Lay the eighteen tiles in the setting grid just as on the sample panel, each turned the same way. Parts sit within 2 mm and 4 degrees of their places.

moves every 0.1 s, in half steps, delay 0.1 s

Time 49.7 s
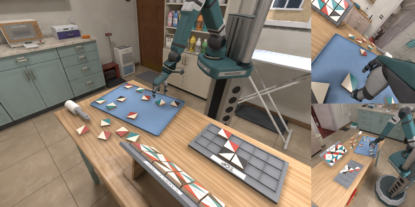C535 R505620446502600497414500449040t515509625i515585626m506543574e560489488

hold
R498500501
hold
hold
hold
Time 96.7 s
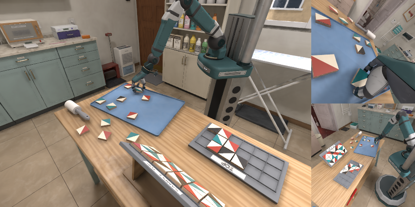C535 R469631479500600499403500478028t515517624i515577626m506544574e539502500

R500500506479532497500
R500500506479530499500
R502500506477530500500i500499499
R502500506478530502500
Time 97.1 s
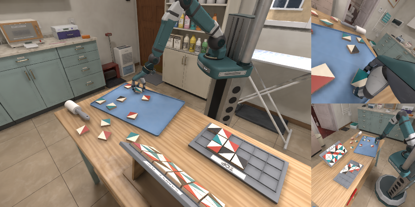C535 R469631480500599483400500501028t515517624i515577626m506544574e539502501

R502502506476530502500
R502502506476530504500
R503502505475528507500
R503500503481522505500t501506500i501496500
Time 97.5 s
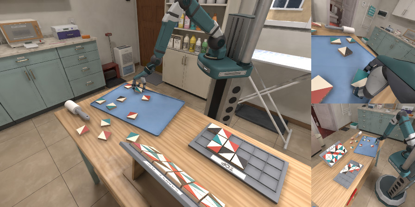C535 R469631480494595468402500520028t515517624i515576625m506544574e538503502

R502498501t502517497i502484498m500500497
R501482498498502501500t502528493i503474494
R505458495500498500500t502527492i503474493m500500497
R521448478499494498500t501520495i502482495m500500497
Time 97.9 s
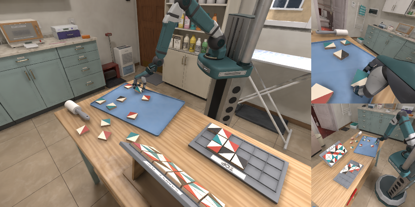C535 R469629480488591461404500530016t516525623i516568624m506544572e539502502

R541454452499488498500t500505500i500496500m500500497
R558470431499484498500t500500501i499501501m500500497
R567486423499482496500t501498501i499503501m500500497
R568496420499480496500t501500501i499501501m500500497
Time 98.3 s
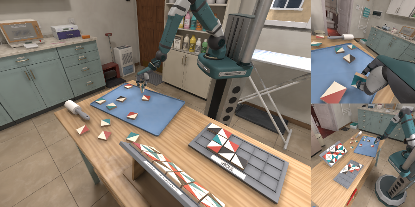C535 R477620471492591460403501522002t515535622i517559623m506544568e547494500

R567498418499480496500t500499501i499501501m500500497
R569500416499478496500t499490501i499509501m500500499
R569500416499478496500t499489501i499510501m500500501
R569500416499478496500t500490501i500509501m500500503
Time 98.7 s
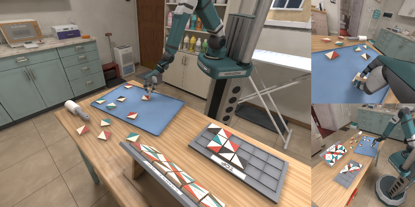C535 R492620455500591459400504508006t516532623i516562624m506544565e553492492

R571500415499478496500t500493501i500507501m500500506
R571500417499478496500m500500506
R571500417501478496500t500497500m500500506
R571500417501476496500
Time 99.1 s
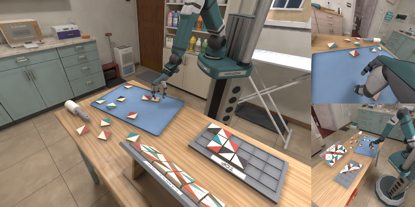C535 R508620436510591460401506490023t515521624i515574625m506544571e560491483

R571500415499476496500
R571500415499478496500
R571500415499478496500
R571500417501478496500
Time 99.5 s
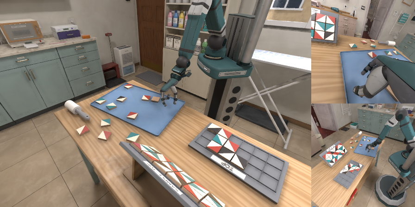C535 R521620421518591463403509475024t515520624i515574626m506544574e565491478

R571500417501478496500
R572500419501480496500
R572498419499480496500
R571498417499480498500
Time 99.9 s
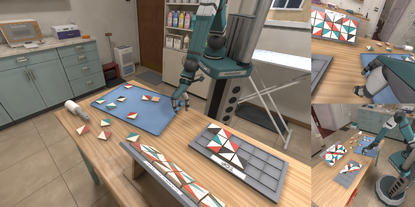C535 R535620404526591467409512461024t515520624i515574626m506544574e570493470

R571500417501480498500
R572500419501482498500
R572502419501482496500
R566506427499486498500
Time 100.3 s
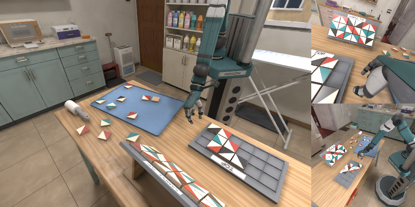C535 R550620387532591472416514448024t515520624i515574626m506544574e576496463

R553516443499490498500
R534516464499494498500
R516508483
hold
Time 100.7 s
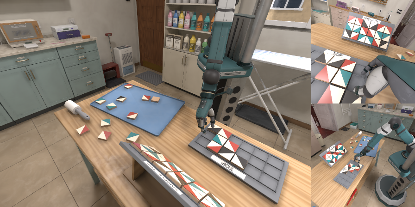C535 R561623375536590476421515441024t515520624i515574626m506544574e580501456

R502500501500500500500
hold
R500500500
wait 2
R500484500t500494500i500505500
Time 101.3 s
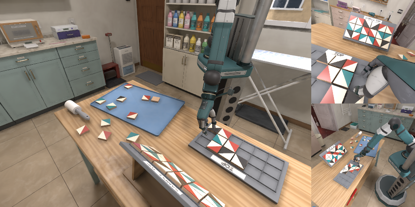C535 R562623375536590476421515441024t515520624i515574626m506544574e581501455

R500468500t500490500i500510500
R501464502
R501468502t500494500
R500480500
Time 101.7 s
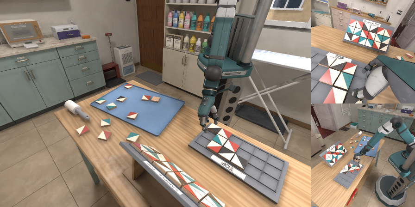C535 R562617375536590475421515441038t515511624i515583626m506544574e581498458

hold
hold
hold
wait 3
R507490496503490505500
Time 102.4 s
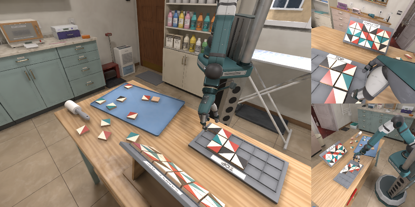C535 R562615375536590476421515441039t515509624i515584626m506544574e582496460

R515478494505480511500
R524480490508472514500
R531488486508468514500
R533494485506468517500
